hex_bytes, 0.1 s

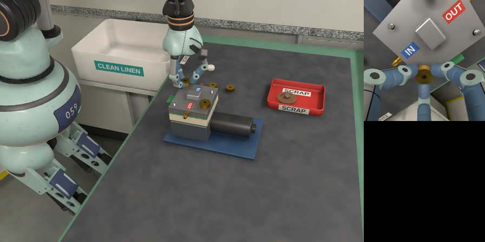R -18 469 701, 1 100 0, -100 1 1, 19, tips 0 -18 146, 15 9 146, -15 8 146. Base. Camera 603, -4 66 75, 100 6 0

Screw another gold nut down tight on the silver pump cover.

8008007FB8007FF7AEF858007BE82785682A8357A983583A800800800
